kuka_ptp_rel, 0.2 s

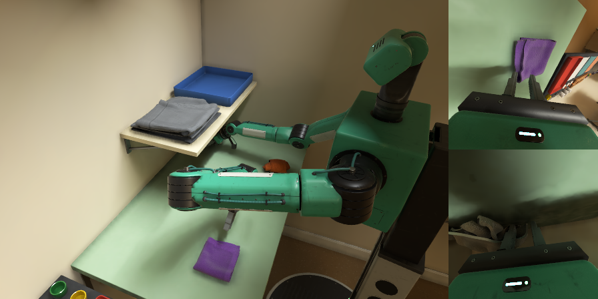R joints 46 17 -24 40 40 -34 -14, 880 -337 24, 74 13 -67, -16 99 1, 32. L joints 82 23 -119 111 73 -101 105, 435 183 89, 0 60 -80, -18 79 59, 26. Torso joints 729. Base. Camera 63 836 953, 43 -71 -56, -85 -53 2

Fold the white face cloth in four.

R: PTP_REL {A1 -0.02, A2 0.01, A3 0.00, A4 0.07, A5 -0.04, A6 -0.07, A7 0.08}
R: GRIP(28.7)
